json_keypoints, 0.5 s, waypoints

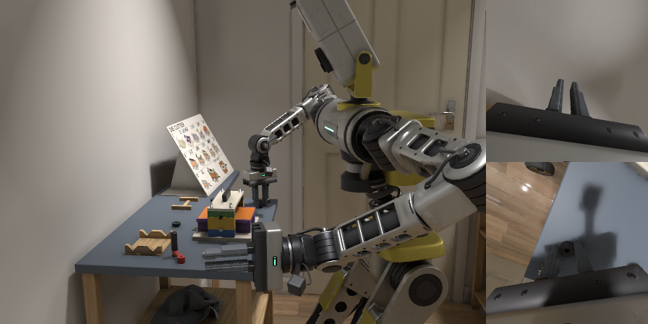R 225 -431 15, 0 0 -100, 91 42 0, 25. L 429 369 169, 100 0 0, 0 0 100, 13. Base. Camera 457 1155 511, -11 -97 -21, -99 11 -2
{"right": {"points": [225.0, -430.5, 134.9, 204.2, -440.2, 15.0, 245.5, -421.1, 14.9]}, "left": {"points": [309.0, 368.6, 169.0, 428.9, 369.1, 185.6, 428.9, 369.1, 152.5]}, "base": [0.0, 0.0, 0.000]}

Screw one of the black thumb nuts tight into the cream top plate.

{"right": {"points": [226.2, -428.0, 168.5, 210.1, -436.0, 48.5, 242.0, -420.4, 48.5]}}
